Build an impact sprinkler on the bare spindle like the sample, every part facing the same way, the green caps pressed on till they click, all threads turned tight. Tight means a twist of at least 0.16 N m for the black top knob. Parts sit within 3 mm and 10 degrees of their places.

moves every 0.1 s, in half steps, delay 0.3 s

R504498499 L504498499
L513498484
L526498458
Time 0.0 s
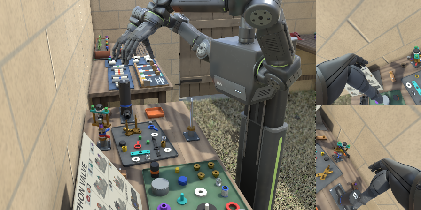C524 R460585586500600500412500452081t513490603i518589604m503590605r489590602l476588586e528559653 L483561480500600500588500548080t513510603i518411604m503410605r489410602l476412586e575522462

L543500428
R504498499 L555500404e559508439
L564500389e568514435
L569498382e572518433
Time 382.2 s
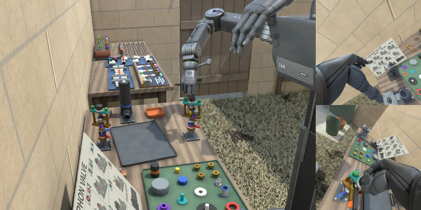C524 R534620536501600502465502406020t511522605i520555605m505554605r492535548l482534544e572552621 L550534397500600500596500529080t513510603i518411604m503410605r489410602l476412586e643514400

R496498497499650504500e442510445
R496498497499652504500e420490409
R499498496499646504500e407422368
R498498498501634504500e415366335
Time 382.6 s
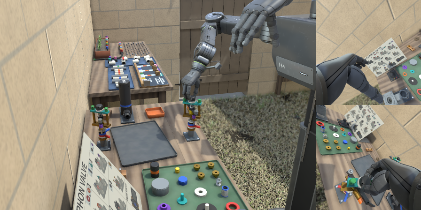C524 R534620536502600501416503446020t510522605i520555605m505554605r492535548l482534543e571555620 L550534398500600500596500529080t513510603i518411604m503410605r489410602l476412586e644514399

R498496502505624505500t509520494i499492498r499501500e435346321
R497494504508614503500e462370333
R497494504508600503500e479412362
R496496501506568503500e491446411
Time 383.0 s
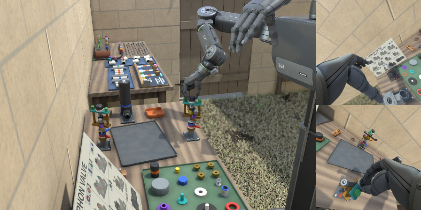C524 R534620536502600497402503521019t507523604i520554605m504555605r492535547l482535543e558547604 L549534398500600500596500529080t513510603i518411604m503410605r489410602l476412586e643514400

R496496501t509521493i499491497
R496496501502514500500
hold
hold
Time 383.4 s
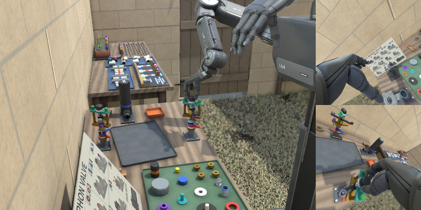C524 R534620536500600499425501566020t509522605i520555605m504555605r491536547l482535543e553531582 L550535397500600500596500529080t513510603i518411604m503410605r489410602l476412586e643515400

Rt509520494m500493498
Rt504510498i499496499m500497499e501492492
R496496499502494500500t499500500i500501500m500500499e504482489
R496494499502472500500t500499500m500501500e511470496
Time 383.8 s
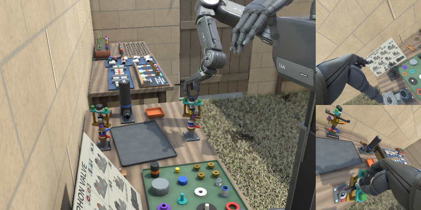C524 R534620536500600499427501568020t510522605i520555605m504554605r491536547l482535543e553529579 L550534397500600500596500529080t513510603i518411604m503410605r489410602l476412586e643515400

R498492500500442500500t501499500i500502500m500502500
R500494502500406500500t502499500i500503500m500502500e524496575
R504496501500376500500t501498500i500504500m500503500e531542639
R506498503500358500500t501499499e547590678
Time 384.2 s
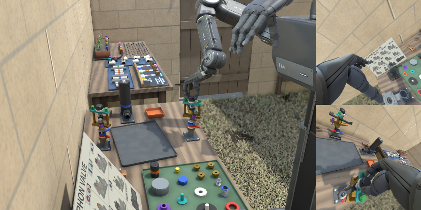C524 R533619536500600499422501562024t509519605i520555605m504556605r491536547l482535543e554527578 L550535397500600500596500529080t513510603i518411604m503410605r489410602l476412586e643514400

R503498505500350502500t500499499e567620690
R501498506497348504500t501500500r500500501l500499502e582624670
R499498506497350504500t501501500m501501500r500498505l500498504e579598629
R499498504497360504500t502501500r500499503l500499503
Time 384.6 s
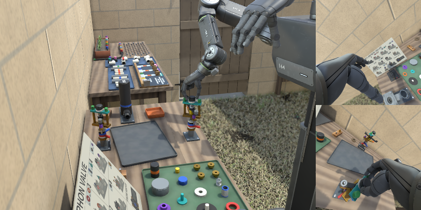C524 R533619535502600500400502500029t510517605i520559605m504559605r491536547l482535543e558531595 L550535397500600500596500529080t513510603i518411604m503410605r489410602l476412586e644515400

R500496502495374503500r501498504e531520534
R498496500495384503500t501501500r501498503l501500501e510520512
R496496499493388503500l501500501e497540504
R498496500494386501500r500500502l500500501e483550491
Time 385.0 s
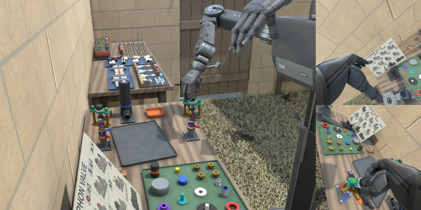C524 R534619536502600502432503427029t512518604i520560605m505560605r491535551l481533546e570547618 L550534398500600500596500529080t513510603i518411604m503410605r489410602l476412586e644514400

R502496500494376501500l500500501
R504496499496364499500r499501502l500499503
R507496497496354499500e434520426
R507496497496348499500r500500501l500500501e428508409
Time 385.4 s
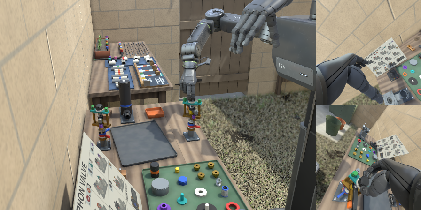C524 R533619536500600502497502400029t512518604i520560605m505560605r492533554l482533547e570554619 L550534397500600500596500529080t513510603i518411604m503410605r489410602l476412586e644514400

R507496497496348499500l500500501e427482392
R504496499496350497500e431442372
R504498501498360500500e440402354
R502500502500378500500e458382345
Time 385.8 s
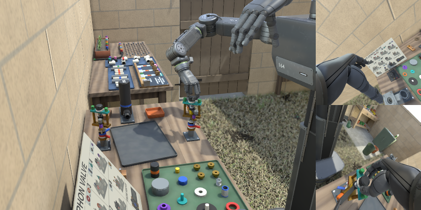C524 R534619536500600500563501423029t512518604i520560605m505560605r492534556l482533549e562556610 L550535397500600500596500529080t513510603i518411604m503410605r489410602l476412586e644514400

R499500506502410502500e476400368
R499498508504448503500
R499496508m500501500
hold
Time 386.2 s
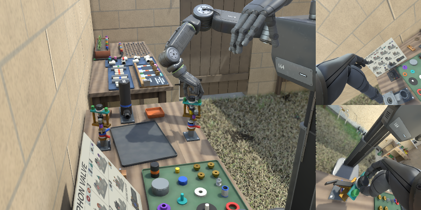C524 R534620535501600498599499488029t513518604i520560605m505560605r492534556l482532550e552544590 L550535397500600500596500529080t513510603i518411604m503410605r489410602l476412586e644515400

hold
hold
hold
hold
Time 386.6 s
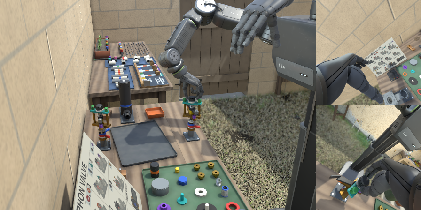C524 R534619536500600499600500503029t513518604i520560605m505560605r492534556l482532550e551536580 L550535397500600500596500529080t513510603i518411604m503410605r489410602l476412586e644515400

Rt500505500i500496500m500496500
hold
Rt500505500i500496500m500496500
Rt500499500i500501500m500496500
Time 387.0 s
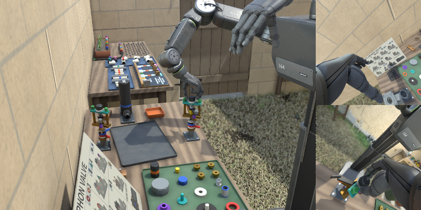C524 R534619536500600500600500503029t513518604i520560605m505560605r492534556l482532550e551536580 L550535397500600500596500529080t513510603i518411604m503410605r489410602l476412586e644515400

R502500502t500499500i500501500m500496500
Rt500504499i499498500m500499500
Rt501511498i499494499m500497499r500500498l501501499
Rt501512497i499494499m500496498l501500498
R502500502500514500500t501509498r500500497
R502500500500542500500t501510497i499494498m500495498l501500498e505526543
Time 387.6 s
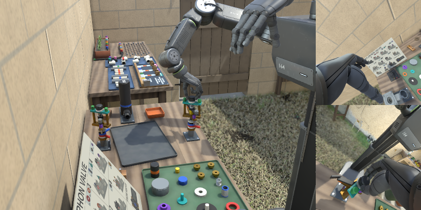C524 R534619536500600500600500503023t512521605i520558606m505556605r492534556l482533550e551536580 L550535397500600500596500529080t513510603i518411604m503410605r489410602l476412586e644515400

R502500500500578500500t501512497i499493498r500500498l501500498e514548586
R502500500500612500500r500500498e528572622
R502500502500636500500r500500498l500500498e545580640
R502498502500648500500t502514496i499493498m500495498r500500498l500500498e561568638
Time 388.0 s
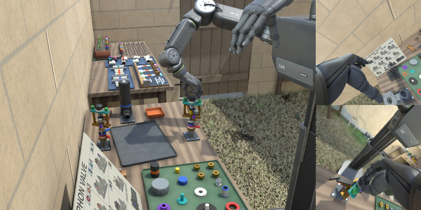C524 R534619536500600500600500491021t512522604i520557605m505555605r492533553l483533548e551537581 L550535397500600500596500529080t513510603i518411604m503410605r489410602l476412586e644515400

R502498500500654500500t503516495r500500498l500500498
R500498500498654500500t504518495i499492498m500494498r500500498l500500498e575522606
R500498498496650499500r500501498e570514587
R502498498496640499500l500501499e561516569
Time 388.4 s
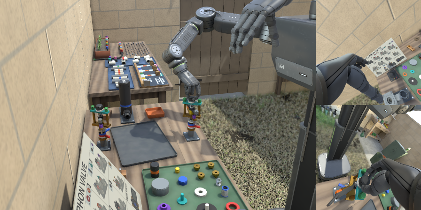C524 R534620536499600501568501426020t511523604i520556605m505554605r492533550l483533546e557548602 L550534398500600500596500529080t513510603i518411604m503410605r489410602l476412586e644514400

R503498496496628501500t504517495i499491498e546522549
R503498496496614501500
R501498496496600501500t505517495r499501499l500501499
R501498496496568501500
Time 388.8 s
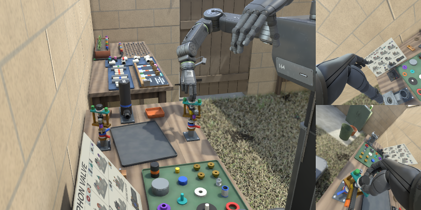C524 R533620536501600502492502400020t511523604i520556605m506555605r492534548l482533544e569551617 L550534397500600500596500529080t513510603i518411604m503410605r489410602l476412586e643515400

R501498496498538502500
Rt509518495i498494498m499493497r500501499
R501498496
Rt511519494
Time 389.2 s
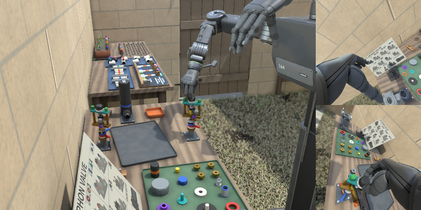C524 R533619536501600500444500417019t508523604i521554605m506555605r491535547l482535543e573554622 L550534398500600500596500529080t513510603i518411604m503410605r489410602l476412586e643515400

hold
Rt512519494i499493498m500496499r500501500
Rt506510498i499497499m500498499
Rt499500500i499500500m500499500r500499500
R503496494502478500500t500499500i500501500m500501500r500499500
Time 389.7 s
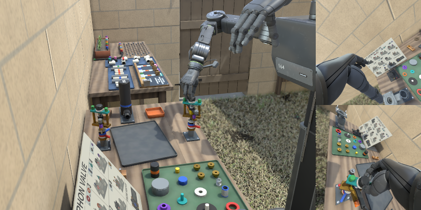C524 R533619536501600499441500419019t509523604i520554605m505553604r492536547l482535543e573554622 L550534398500600500596500529080t513510603i518411604m503410605r489410602l476412586e643515400

R505496497502440500500t500499500i500502500m500502500
R504496499502404502500t501499500i500503500m500503500
R502500500498380502500t501499500i500503500m500503500
R502502498496384501500t501498500
R503506496494418501500
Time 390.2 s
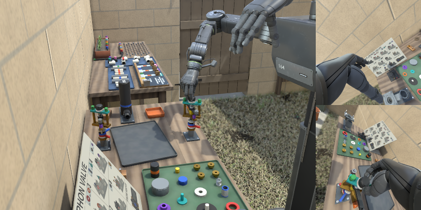C524 R534619536501600501463502407024t508519604i520556605m505555604r492535547l482535543e572553621 L550535397500600500596500529080t513510603i518411604m503410605r489410602l476412586e643515400

R503506494t500499500
Rt502500500i500501500m500502500r500500503l500500502
R504502501t503500500m500502501r500499503l500499502
Rm500502501r500499506l500498505
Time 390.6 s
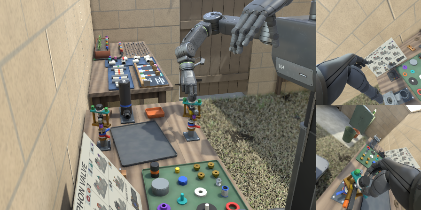C524 R533620536500600500511500401027t508518604i520558605m505557604r492535547l482535543e568555617 L550535397500600500596500529080t513510603i518411604m503410605r489410602l476412586e643515400

hold
Rt501501500
Rt502502500m500499500r500500503l501500503
Rt502506500i500494500m500495500
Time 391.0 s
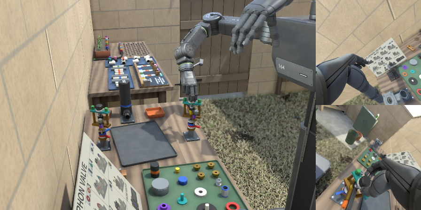C524 R533621535500600499515499401029t511518604i520559605m505559605r492534552l482533547e568555617 L550534397500600500596500529080t513510603i518411604m503410605r489410602l476412586e644515400

Rt501503500i500491500
Rt501500500i500496500m500495500
Ri500501500m500495500
Rt502517496i498493498m500494498r500500499l500500499
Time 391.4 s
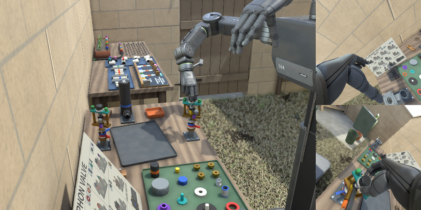C524 R533621536500600499515499401025t512519605i520556605m505557605r492534555l482533550e568555617 L550535397500600500596500529080t513510603i518411604m503410605r489410602l476412586e643515400

Rt505537484i497482493m499486492r500500498l500500498
Rt507545476i497477491m499481489
Rt506538481i498481492m499485491r500500498l501500498
R504498499500514500500t508541477i499477490m500482490r500500498l501500498
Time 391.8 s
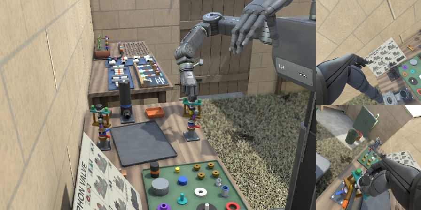C524 R533621535500600499515499401020t512520604i520554605m505552605r492534555l482533550e568555617 L550535397500600500596500529080t513510603i518411604m503410605r489410602l476412586e644515400

R502498498500532500500t509545473i499474488m501480489r500500498
R504498499500546500500t510547469i496472486m501480488r500500498l500500498
R504498499500552500500t510546471i497473487m501481489r500500498l500500498e516486515
R504498499500556500500t510543474i495476489m500482490r500500498
